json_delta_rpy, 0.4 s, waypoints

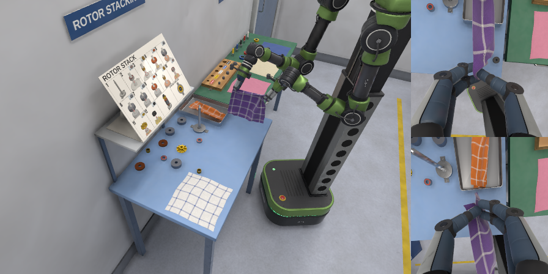R 542 -107 254, 23 -13 -96, -49 -87 0, 0, tips 0 -5 142, 12 6 144, -12 6 144. L 379 -16 253, 38 -22 -90, -49 -87 1, 0, tips 0 4 141, 12 -9 145, -12 -4 143. Base. Camera 815 1207 1153, -6 -71 -70, -100 6 2

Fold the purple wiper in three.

{"right": {"position": {"x": 0.2, "y": 0.2, "z": -0.3}, "thumb": {"thumb_x": 0.0, "thumb_y": 16.2, "thumb_z": -9.1}, "index": {"index_x": 0.0, "index_y": -14.0, "index_z": -7.0}, "middle": {"middle_x": 0.0, "middle_y": -14.4, "middle_z": -7.0}}, "left": {"position": {"x": -0.1, "y": 0.1, "z": 0.0}, "thumb": {"thumb_x": 0.0, "thumb_y": -15.1, "thumb_z": -8.6}, "index": {"index_x": 0.0, "index_y": 17.0, "index_z": -8.0}, "middle": {"middle_x": 0.0, "middle_y": 11.5, "middle_z": -6.2}}, "base": {"forward": 0.0, "left": -0.1, "turn_left": 0.0}}
